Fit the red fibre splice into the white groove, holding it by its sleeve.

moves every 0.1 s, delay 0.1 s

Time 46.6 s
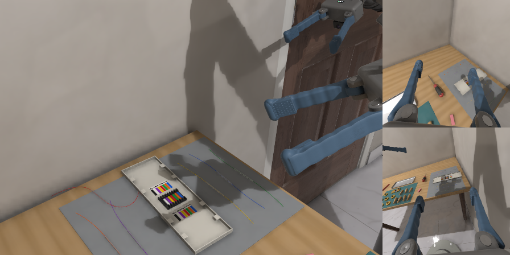C534 R571599487431537439438511577124e660600593 L525576355410543498502510599124e547516424

hold
L494504504502499499500
L484511511504498499494
L470519520507497497500
L458527527510496496489e500530549
L450533533513495495500e502536556
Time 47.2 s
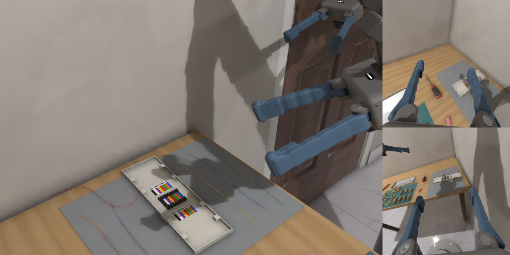C534 R571599487431537439438511577124e660600593 L520579359410544498501506600113e546518429

L446537536514494495489e505538556
L445538537515493495500e508537552
L444539538516493494489e510534547
L444539538516493494500e510531540
L444540538517493494488e510528532
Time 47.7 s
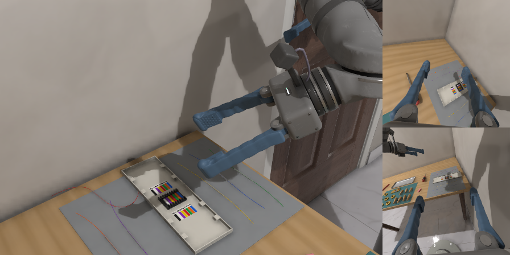C534 R571599487431537439438511577124e660600593 L499593372414551501493487599087e548531448

L444540538517493494500
L444540537518492493486
L445540537519492493500
L445541537520491493484
L446541537521491493500e497515499
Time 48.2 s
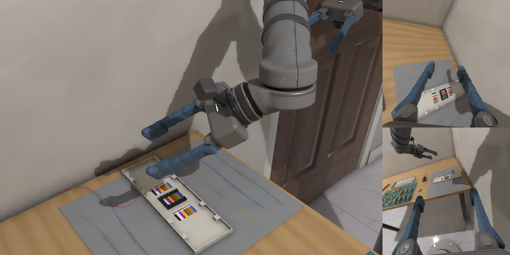C534 R571599487431537439438511577124e660600593 L478608386418557506482465592057e551540458

L447541536522491492484e494515493
L450540534523491492500
L453538531523490492484
L456537529523490492500
L460534527523490492487
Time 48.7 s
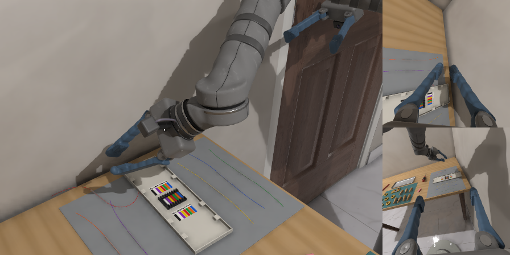C534 R571599487431537439438511577124e660600593 L458624399423563514467443575019e548546455

L464532524523490492500
L469530521523490491494
L473528517523491491500
L477526515524491492500
L482523511522491493500
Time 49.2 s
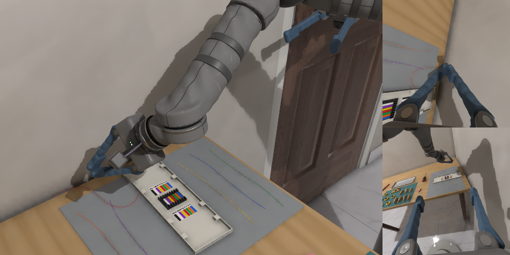C534 R571599487431537439438511577124e660600593 L446637408428565524451428550000e543549444

L487520509520492493500e490505466
L491517506515494495500e492503470
L493516504510496497500e494504477
L495513503
L498509502502499499500
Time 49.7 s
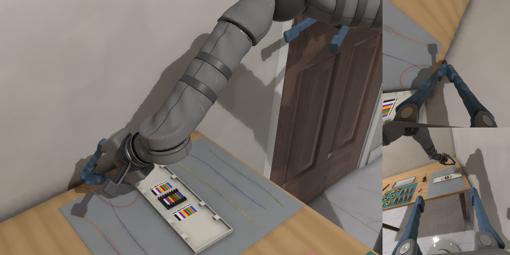C534 R571599487431537439438511577124e660600593 L441644412430564533443423528000e539552432

hold
hold
hold
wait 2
L500509498500500501500
L501518497
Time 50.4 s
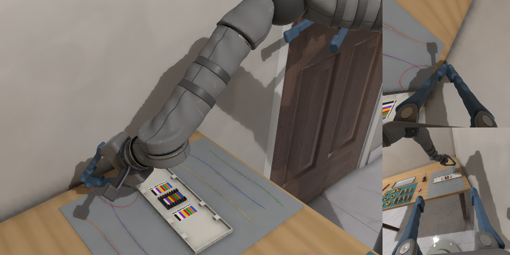C534 R571599487431537439438511577124e660600593 L441646412431564533442423527000e539553431

L501525496501500501500
L501526497
L501523498
L500518499500500501500
L500513500
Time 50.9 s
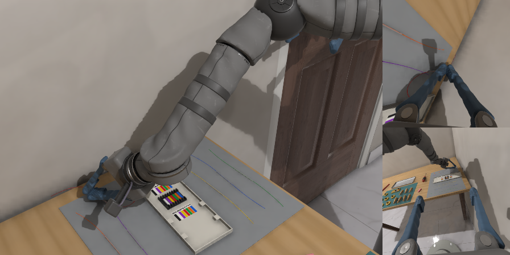C534 R571599487431537439438511577124e660600593 L441654411430563533443423527000e538560428

L500509500
L502505502
L503501503
L506500506
L507500508
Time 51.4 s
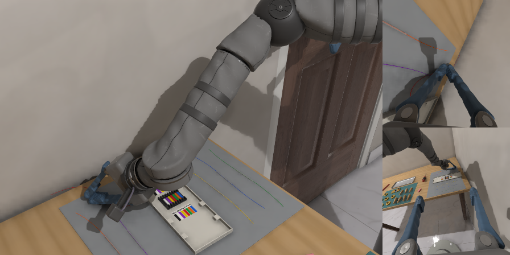C534 R571599487431537439438511577124e660600593 L441657411430563533443422527000e538562428

L508501509
L509501510
L509501509
L509502510
L509502510
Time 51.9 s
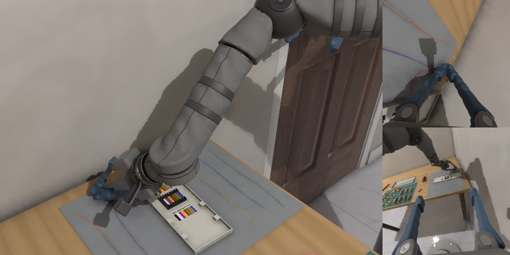C534 R571599487431537439438511577124e660600593 L444657414429563533443422527000e539560431

L509502510
L509501510
L509501510
L509502510
L508502509
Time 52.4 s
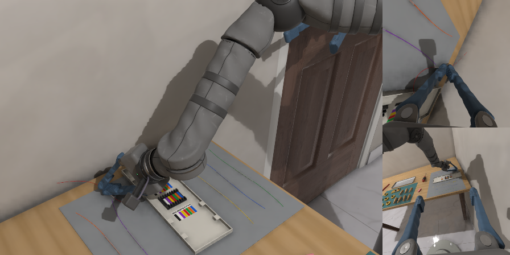C534 R571599487431537439438511577124e660600593 L448657418430563533443422527000e540558435

L507502508
L506502507
L504501505
L503499504
L501495502497503500500
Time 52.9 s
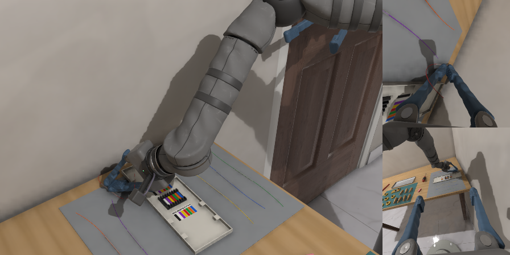C534 R571599487431537439438511577124e660600593 L450657421430563533443422527000e540557438

L500491501493505500500
L499488501487509500500
L499488501483511500500
L498489503480513501500
L498490503479514501500
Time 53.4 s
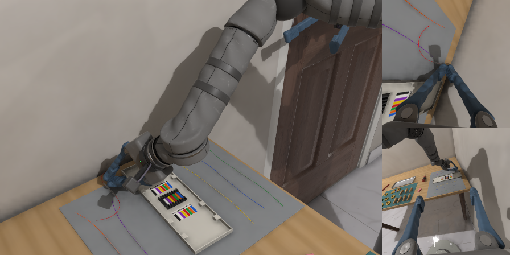C534 R571599487431537439438511577124e660600593 L450654421432567531446427542000e542555441

L497492505479515501500
L496493505479515501500
L495495507479514501500
L494496508479514501500
L495498507481512500500
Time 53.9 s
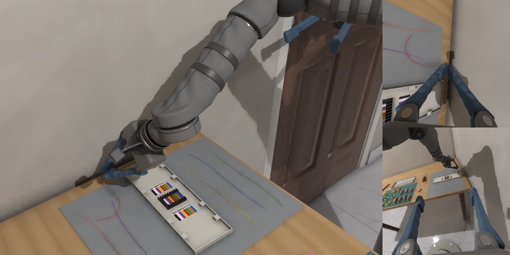C534 R571599487431537439438511577124e660600593 L449651423437574524458442570000e545556449

L495499506485510500500
L497500504490507500500
hold
hold
hold
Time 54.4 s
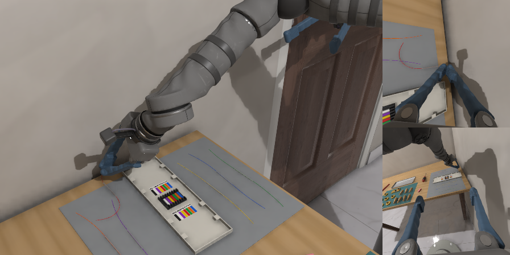C534 R571599487431537439438511577124e660600593 L448650425439577519467454583000e547558454

hold
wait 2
L492502499
L486505498
L482510497
L484514497
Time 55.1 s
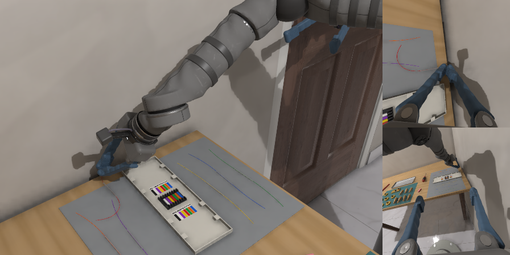C534 R571599487431537439438511577124e660600593 L445651425439577518467454583000e546559453

L488515499
L493513499
L497510500
L499507500
L499506500
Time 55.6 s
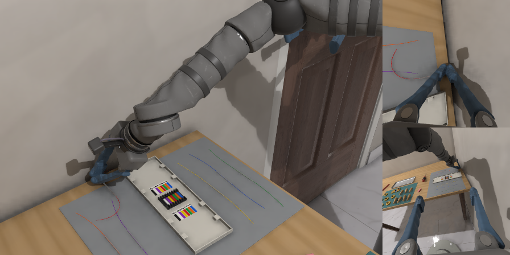C534 R571599487431537439438511577124e660600593 L442656424439577518467454583000e545565448

L500505500
L500504500
hold
L499501501
hold
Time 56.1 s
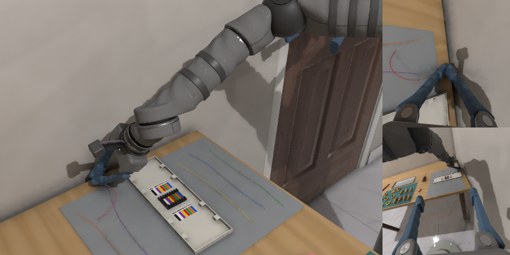C534 R571599487431537439438511577124e660600593 L441657424439577518467454583000e545566448

L500501502
hold
L501501502
L501501502
L502501502
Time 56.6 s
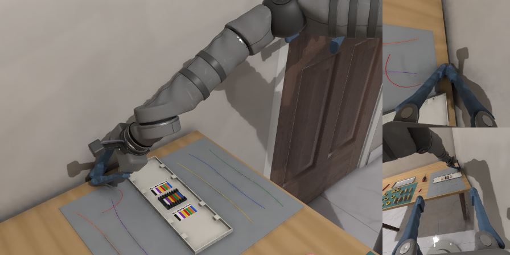C534 R571599487431537439438511577124e660600593 L441657425439577518467454583000e545566448

L502500502
L501500503
L501501503
hold
L500501503
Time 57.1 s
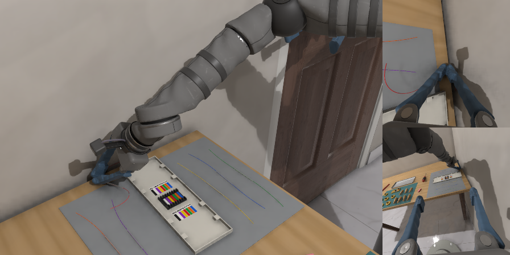C534 R571599487431537439438511577124e660600593 L442657426439577518467454583000e545566449

hold
L500501503
L500501503
hold
hold
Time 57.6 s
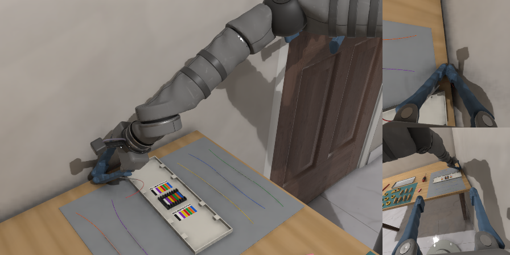C534 R571599487431537439438511577124e660600593 L442658427439577518467454583000e545566449

L500499502
L500498501
L500497501
L500494499
L500492500499500500500
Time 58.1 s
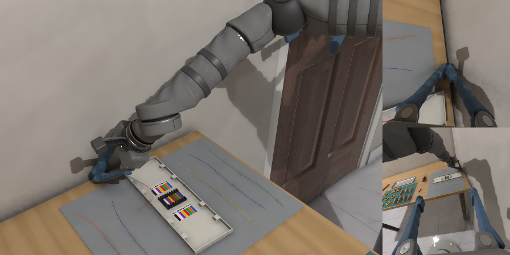C534 R571599487431537439438511577124e660600593 L442657427439577518467454583000e545566450

L501491500495502500500
L503492500491505501510
L505492499486508501507
L507493498482509501517
L509493498480510501500
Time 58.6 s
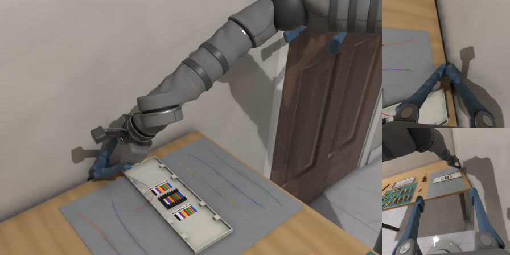C534 R571599487431537439438511577124e660600593 L443654427439578514472462588000e547564453

L511495498479511501528
L513496498478511501500
L515498498478511501524
L514499499481510501500e520515526
L513500498484508501500e518514521
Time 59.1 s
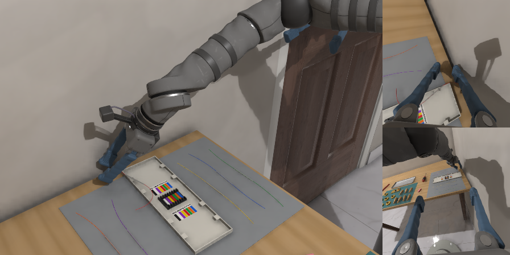C534 R571599487431537439438511577124e660600593 L447652426439580501486488598034e553566462

L509501498489505501500
L505500500494503501500
hold
hold
L500500500
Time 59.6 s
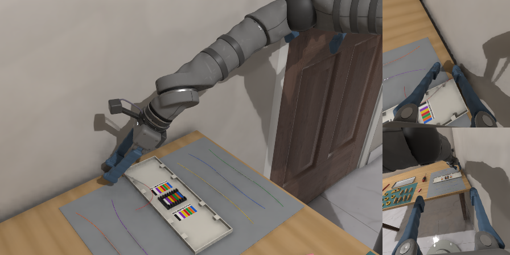C534 R571599487431537439438511577124e660600593 L450653426438579495492500600034e557570468

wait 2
L501500501500505499500
L503499502500511498497
L505499503499517498500
L506499504499521498494
L507499505499523497500
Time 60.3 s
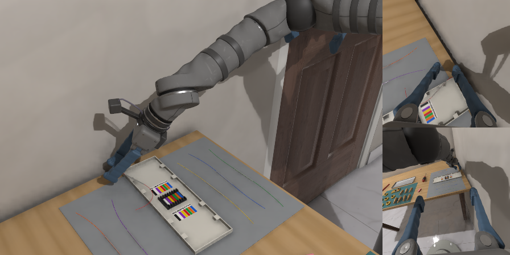C534 R571599487431537439438511577124e660600593 L451652426439580500500500600034e557570467

L507499505500525497494
L507500505500525497500
L508500505500525497500
L508501504499525497500
L508501504499525497500
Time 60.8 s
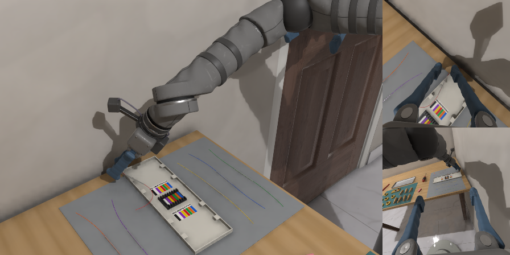C534 R571599487431537439438511577124e660600593 L454652428445582517531501595025e553569462

L507501504500522497500
L507501504500518497500
L505501503500512498500
hold
hold
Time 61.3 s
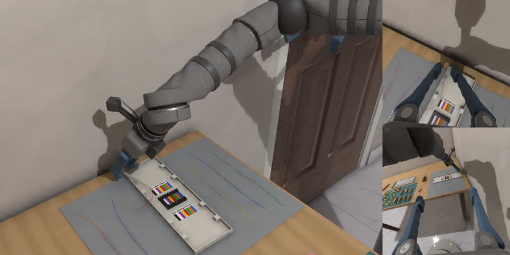C534 R571599487431537439438511577124e660600593 L456653430455584530556500583025e549568456

hold
hold
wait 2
L500502499500500500488
L500505499
L500508499
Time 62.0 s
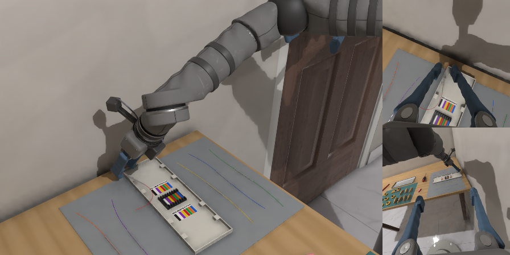C534 R571599487431537439438511577124e660600593 L457653430456584531558500581025e548568455

L500509500
L500508500
L500507500
hold
hold
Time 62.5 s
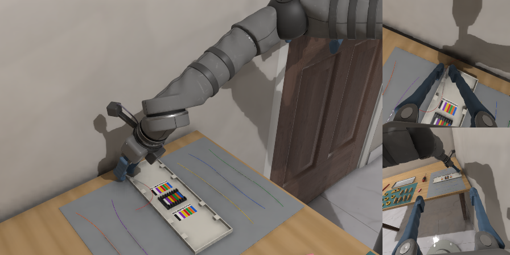C534 R571599487431537439438511577124e660600593 L457656430456584531558500581013e548570454

hold
L500500500500500500486
hold
hold
hold
hold
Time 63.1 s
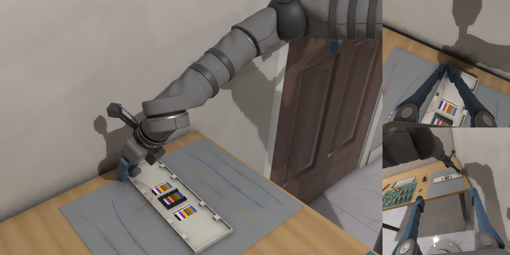C534 R571599487431537439438511577124e660600593 L457656429456584531558500581001e548570454

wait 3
L501496500
L503491498500501500500
L508486495500504500500
L514483491500507500500
L523484485500511500500
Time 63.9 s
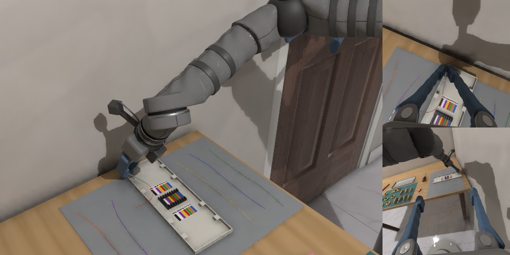C534 R571599487431537439438511577124e660600593 L458654429456584532559500580001e548569455

L531487480500515499500
L537494475500517499500
L539499474500517499500
L536505477500516499500
L531508481500513499500
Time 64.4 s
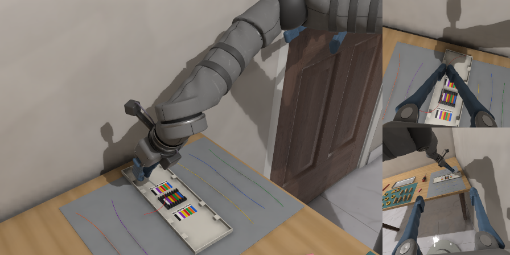C534 R571599487431537439438511577124e660600593 L470650421463584539573501568001e547564452

L523510485501509499500
L517509489
L510507493500502500500
hold
hold
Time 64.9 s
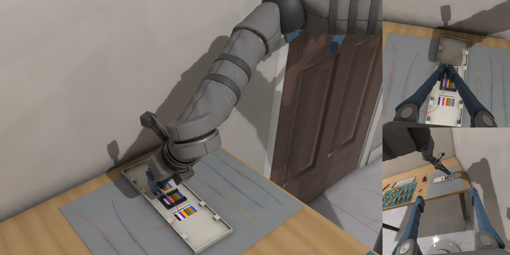C534 R571599487431537439438511577124e660600593 L478653416467584543580500560001e545564448

hold
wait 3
L500502500
L500505500500501499500
L500508500
L499509500
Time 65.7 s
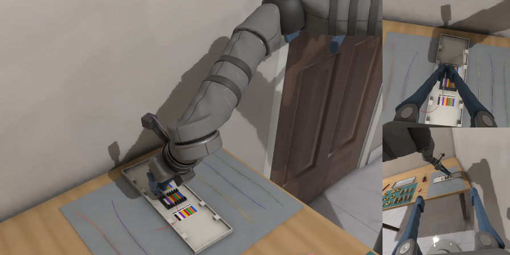C534 R571599487431537439438511577124e660600593 L478654416468584543580500560001e545565449

L499508500
L500506500
hold
L500502500500500500510
L500501500500500500503
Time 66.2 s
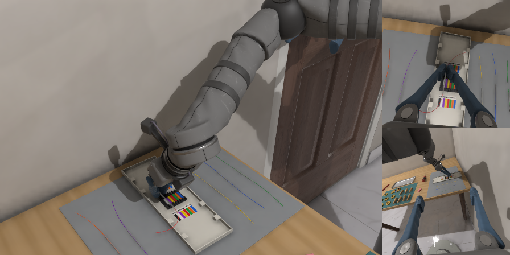C534 R571599487431537439438511577124e660600593 L478657416468584543580500560001e545567448

L500501500
hold
hold
hold
hold
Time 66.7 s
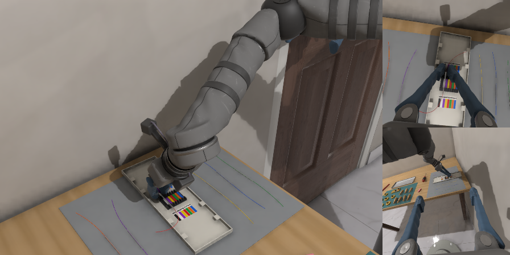C534 R571599487431537439438511577124e660600593 L478657416468584543580500560008e545567448

hold
L500496500
L501492500
L505490497
L511492494
L516497490
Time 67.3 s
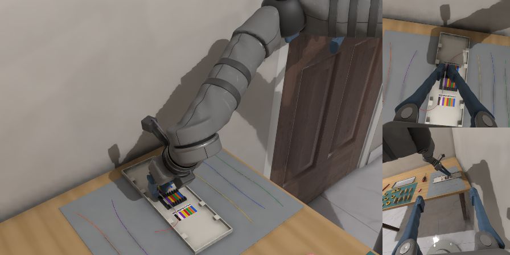C534 R571599487431537439438511577124e660600593 L479655415468584543580500560008e545566448

L519501489
L515504491
L509504494
L503505497
L501505499
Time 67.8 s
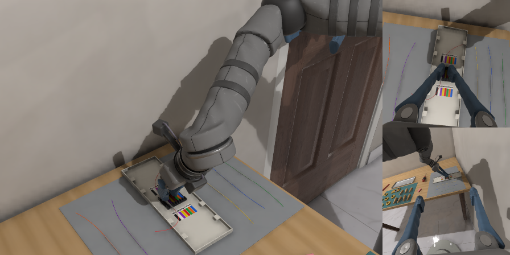C534 R571599487431537439438511577124e660600593 L484656412468584543580500560008e545565448

L500505500
hold
hold
L501503500500500500500
hold
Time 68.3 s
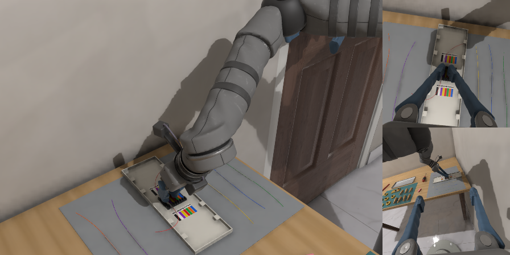C534 R571599487431537439438511577124e660600593 L484656412468584543580500559007e545565448

hold
hold
L500497500
L501490500500500499521
L501477498500500500500e500487504
L503464496501500501540
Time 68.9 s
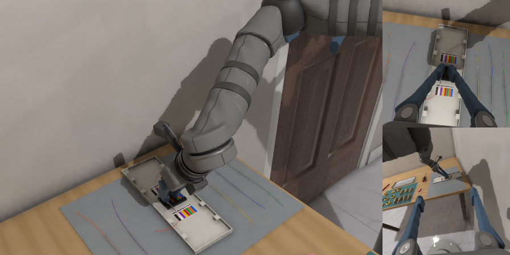C534 R570599487431537439438511577124e660600593 L484656412468584543580500559008e545565448

L507453491501500501540
L511447486501500501540
L513449482501500500533
L514457482
L510471487
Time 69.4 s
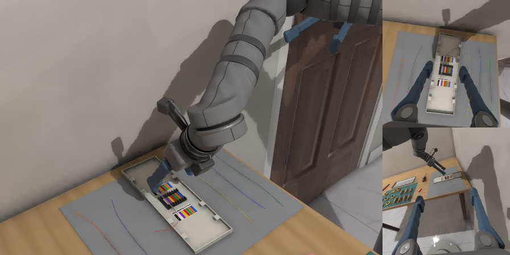C534 R571599487431537439437511577124e660600593 L487639408467584544580501560080e544554449

hold
L502494497501500500500
hold
hold
hold
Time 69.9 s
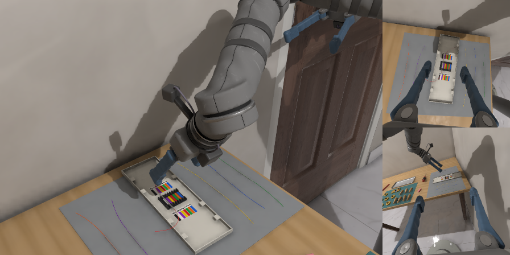C534 R571599487431537439438511577124e660600593 L489632405467583544580500560080e544548447

hold
hold
hold
hold
hold
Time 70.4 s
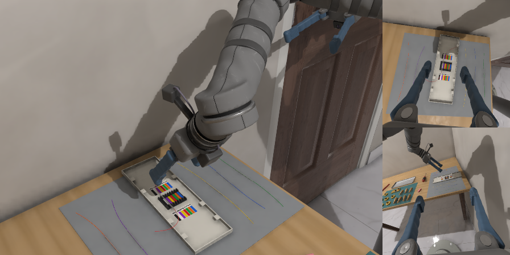C534 R571599487431537439438511577124e660600593 L489632405467583545580500560080e544548446

hold
hold
